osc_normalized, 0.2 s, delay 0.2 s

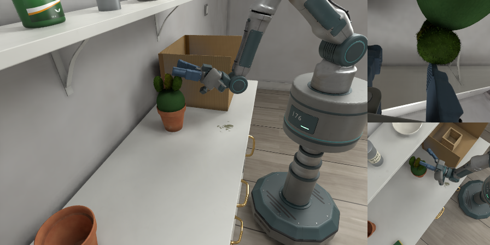R 687 -209 261, 88 -41 25, 42 91 2, 90. Camera 994 545 563, -33 -76 -56, -90 43 -6

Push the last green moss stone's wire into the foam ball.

[-0.102, 0.057, 0.110, 0.000, 0.000, 0.000, -0.99]
